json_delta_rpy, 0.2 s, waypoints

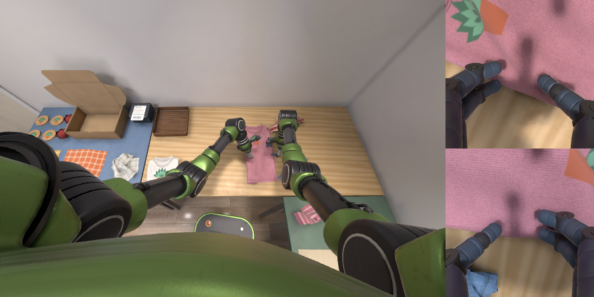R 572 -204 46, 1 20 -98, 92 39 9, 40, tips 0 -29 145, 12 28 147, -12 28 147. L 548 -74 48, 25 -27 -93, -88 -46 -10, 40, tips 0 29 145, 12 -28 147, -12 -28 146. Base. Head 9 63. Camera 98 9 923, 45 7 -89, 15 -99 0

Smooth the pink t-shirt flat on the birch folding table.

{"right": {"position": {"x": -2.6, "y": 3.7, "z": -2.0}, "rotation": {"roll": 0.0, "pitch": 0.8, "yaw": 2.0}, "thumb": {"thumb_x": 0.0, "thumb_y": -0.2, "thumb_z": -0.1}, "index": {"index_x": 0.0, "index_y": -0.7, "index_z": -0.1}, "middle": {"middle_x": 0.0, "middle_y": 0.1, "middle_z": -0.1}}, "left": {"position": {"x": -5.9, "y": -0.9, "z": -2.0}, "rotation": {"roll": -0.4, "pitch": 0.3, "yaw": -1.3}, "grip": 0.31, "thumb": {"thumb_x": 0.0, "thumb_y": -0.9, "thumb_z": 0.0}, "index": {"index_x": 0.0, "index_y": -0.1, "index_z": -0.1}, "middle": {"middle_x": 0.0, "middle_y": 0.6, "middle_z": -0.1}}, "base": {"forward": -0.3, "left": 0.1, "turn_left": 0.0}}
